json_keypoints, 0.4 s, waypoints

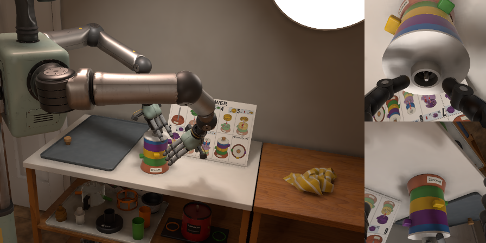R 605 -85 168, -4 54 -84, -100 -7 0, 126, tips 0 -75 145, 23 74 147, 0 74 147, -23 74 147. L 591 122 191, 31 4 -95, -7 100 2, 37, tips 0 29 145, 23 -85 142, 0 -26 146, -23 -89 140. Base. Camera -217 -1292 937, 51 76 -39, 84 -53 6
{"right": {"points": [608.9, -149.9, 268.2, 677.5, -79.6, 167.7, 531.8, -89.9, 167.4], "thumb": [0.0, -75.3, 145.1], "index": [23.0, 73.7, 146.7], "middle": [0.0, 73.7, 146.7], "ring": [-23.0, 73.7, 146.7]}, "left": {"points": [553.7, 116.9, 305.3, 589.2, 150.1, 191.9, 593.0, 93.3, 190.8], "thumb": [0.0, 29.0, 144.6], "index": [23.0, -84.8, 142.5], "middle": [0.0, -25.6, 146.0], "ring": [-23.0, -89.0, 140.0]}, "base": [0.0, 0.0, 0.000]}

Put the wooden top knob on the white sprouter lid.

{"right": {"points": [608.4, -150.1, 268.7, 677.0, -79.9, 168.2, 531.3, -90.2, 167.7], "index": [23.0, 73.6, 146.8], "middle": [0.0, 73.6, 146.8], "ring": [-23.0, 73.6, 146.8]}, "left": {"points": [505.1, 139.2, 340.1, 534.3, 180.6, 225.9, 545.6, 112.1, 225.1], "thumb": [0.0, 34.5, 144.6], "index": [23.0, -101.3, 130.7], "middle": [0.0, -33.3, 146.0], "ring": [-23.0, -98.7, 132.1]}, "base": [0.2, -0.1, 0.000]}
